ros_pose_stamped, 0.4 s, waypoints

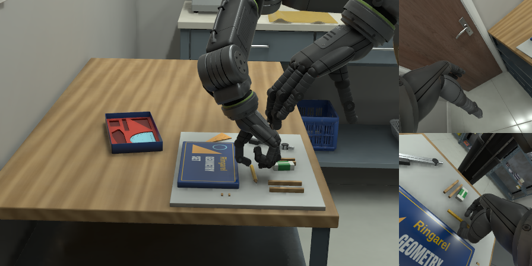R 432 21 24, 19 -2 -98, -98 8 -19, 5, tips 15 27 90, 15 52 91, 5 36 63, -8 34 56, -18 33 50. L 436 366 235, 0 0 -100, -100 0 0, 81, tips 13 10 103, 18 -89 104, 3 -90 105, -11 -90 102, -24 -88 86. Base. Camera 673 1121 486, -12 -94 -33, -99 12 2
right_pose: {position: {x: 0.4316, y: 0.0207, z: 0.0235}, orientation: {x: -0.674, y: 0.732, z: -0.071, w: 0.062}}
right_gripper: {position: 0.0049}
right_thumb: {thumb_x: 0.0145, thumb_y: 0.0268, thumb_z: 0.0903}
right_index: {index_x: 0.0149, index_y: 0.0522, index_z: 0.0914}
right_middle: {middle_x: 0.0052, middle_y: 0.0364, middle_z: 0.0625}
right_ring: {ring_x: -0.0083, ring_y: 0.0335, ring_z: 0.0555}
right_little: {little_x: -0.0180, little_y: 0.0329, little_z: 0.0503}
left_pose: {position: {x: 0.4361, y: 0.3662, z: 0.2355}, orientation: {x: 0.707, y: -0.707, z: 0.000, w: 0.001}}
left_gripper: {position: 0.0806}
left_thumb: {thumb_x: 0.0126, thumb_y: 0.0104, thumb_z: 0.1033}
left_index: {index_x: 0.0177, index_y: -0.0890, index_z: 0.1043}
left_middle: {middle_x: 0.0033, middle_y: -0.0895, middle_z: 0.1052}
left_ring: {ring_x: -0.0105, ring_y: -0.0901, ring_z: 0.1021}
left_little: {little_x: -0.0236, little_y: -0.0879, little_z: 0.0857}
base: {forward: 0.0000, left: 0.0000, turn_left: 0.000}

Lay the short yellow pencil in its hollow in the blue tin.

right_pose: {position: {x: 0.4328, y: 0.0166, z: 0.0078}, orientation: {x: -0.674, y: 0.733, z: -0.070, w: 0.062}}
right_gripper: {position: 0.0051}
right_thumb: {thumb_x: 0.0144, thumb_y: 0.0267, thumb_z: 0.0904}
right_index: {index_x: 0.0150, index_y: 0.0527, index_z: 0.0912}
right_middle: {middle_x: 0.0052, middle_y: 0.0363, middle_z: 0.0625}
right_ring: {ring_x: -0.0084, ring_y: 0.0336, ring_z: 0.0557}
right_little: {little_x: -0.0177, little_y: 0.0330, little_z: 0.0507}
left_pose: {position: {x: 0.4364, y: 0.3660, z: 0.2355}, orientation: {x: 0.707, y: -0.707, z: 0.000, w: 0.000}}
base: {forward: 0.0001, left: -0.0002, turn_left: 0.000}
